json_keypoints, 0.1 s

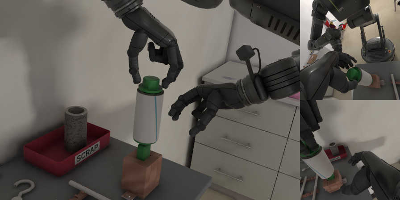R 472 8 856, 35 59 -72, 86 -51 0, 69, tips 15 4 125, 24 88 125, 6 89 126, -10 40 66, -22 39 59. L 517 90 963, 0 0 -100, 85 53 0, 40, tips 15 -19 124, 24 -74 125, 6 -75 125, -10 -40 66, -21 -39 60. Base. Camera 163 641 1188, 50 -78 -38, -82 -57 10
{"right": {"points": [430.1, -63.6, 943.0, 433.8, 30.4, 856.1, 510.9, -14.9, 856.4], "thumb": [15.1, 4.3, 124.5], "index": [23.9, 88.5, 125.1], "middle": [6.5, 88.9, 125.5], "ring": [-9.8, 40.5, 65.7], "little": [-21.6, 39.0, 59.4]}, "left": {"points": [517.7, 90.5, 1082.9, 542.8, 106.3, 962.8, 491.8, 74.1, 963.1], "thumb": [14.8, -19.3, 124.1], "index": [23.9, -74.3, 125.4], "middle": [6.4, -74.8, 125.0], "ring": [-9.6, -40.4, 65.6], "little": [-21.3, -39.1, 59.7]}, "base": [0.0, 0.0, 0.000]}

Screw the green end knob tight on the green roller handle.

{"right": {"points": [430.1, -63.5, 943.0, 433.8, 30.5, 856.1, 510.9, -14.9, 856.4], "thumb": [15.3, 3.7, 124.5], "index": [23.9, 88.2, 125.1], "middle": [6.4, 89.1, 125.5], "ring": [-9.8, 40.4, 65.0], "little": [-21.3, 39.0, 58.9]}, "left": {"points": [517.6, 90.7, 1083.1, 541.1, 105.3, 963.0, 493.6, 75.4, 963.2], "thumb": [14.8, -22.3, 124.1], "index": [23.9, -70.3, 125.4], "middle": [6.4, -71.9, 125.0], "ring": [-9.7, -40.3, 65.7], "little": [-21.1, -39.1, 59.8]}, "base": [-0.1, 0.0, 0.000]}
